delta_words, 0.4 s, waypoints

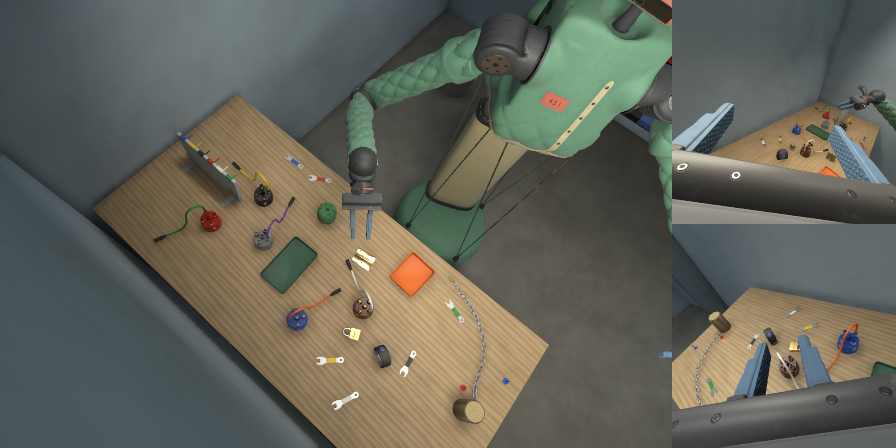R 158 1073 400, 1 46 -89, -100 6 2, 33. L 783 843 -1, -100 7 2, 3 6 100, 110. Camera 2239, 7 93 37, 100 -8 0

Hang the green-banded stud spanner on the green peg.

R right 108 down 73 near 72 tipaway 9 ccw 11 tipleft 2 L right 0 tipaway 0
